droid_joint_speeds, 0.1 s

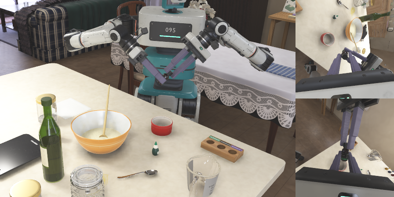R joints 81 42 -67 105 -81 58 -39, 503 0 209, 22 75 -63, 94 0 33, 27. L joints 76 37 -49 106 -88 79 96, 492 29 241, 24 -66 -71, 42 -59 69, 32. Torso joints 395. Base. Camera 1795 82 749, -89 -10 -44, -13 99 4

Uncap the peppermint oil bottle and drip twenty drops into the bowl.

[0.00, 0.00, 0.00, -0.01, 0.01, 0.00, -0.01, 1.00, 0.03, -0.05, -0.01, -0.06, 0.01, 0.06, -2.05, 0.75, 0.000, 0.000, 0.000, 0.00]
